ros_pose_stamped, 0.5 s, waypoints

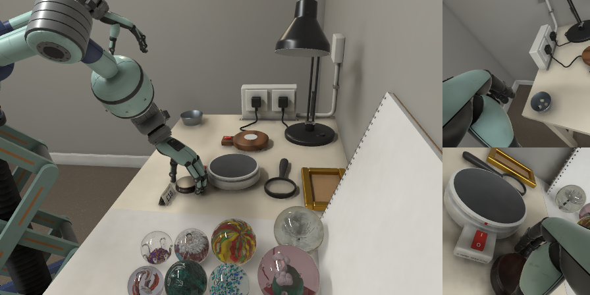R 471 -459 15, -1 0 -100, 46 -89 0, 80, tips 15 -3 125, 21 92 126, 4 93 125, -12 94 122. L 508 -46 308, 0 0 -100, -100 0 0, 96, tips 15 12 123, 21 -106 124, 4 -106 125, -13 -107 122. Camera 137 -1175 509, 47 76 -45, 83 -56 -6
right_pose: {position: {x: 0.4715, y: -0.4592, z: 0.0145}, orientation: {x: -0.971, y: -0.238, z: 0.004, w: 0.001}}
right_gripper: {position: 0.0803}
right_thumb: {thumb_x: 0.0147, thumb_y: -0.0028, thumb_z: 0.1249}
right_index: {index_x: 0.0210, index_y: 0.0923, index_z: 0.1257}
right_middle: {middle_x: 0.0040, middle_y: 0.0926, middle_z: 0.1255}
right_ring: {ring_x: -0.0124, ring_y: 0.0936, ring_z: 0.1220}
left_pose: {position: {x: 0.5078, y: -0.0457, z: 0.3077}, orientation: {x: -0.708, y: 0.706, z: 0.000, w: 0.001}}
left_gripper: {position: 0.0960}
left_thumb: {thumb_x: 0.0151, thumb_y: 0.0120, thumb_z: 0.1231}
left_index: {index_x: 0.0211, index_y: -0.1057, index_z: 0.1242}
left_middle: {middle_x: 0.0040, middle_y: -0.1062, middle_z: 0.1253}
left_ring: {ring_x: -0.0125, ring_y: -0.1069, ring_z: 0.1216}

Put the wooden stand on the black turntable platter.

right_pose: {position: {x: 0.4714, y: -0.4592, z: 0.0148}, orientation: {x: -0.971, y: -0.238, z: 0.004, w: 0.001}}
right_gripper: {position: 0.0678}
right_thumb: {thumb_x: 0.0148, thumb_y: 0.0023, thumb_z: 0.1249}
right_index: {index_x: 0.0209, index_y: 0.0847, index_z: 0.1256}
right_middle: {middle_x: 0.0040, middle_y: 0.0831, middle_z: 0.1255}
right_ring: {ring_x: -0.0124, ring_y: 0.0861, ring_z: 0.1220}
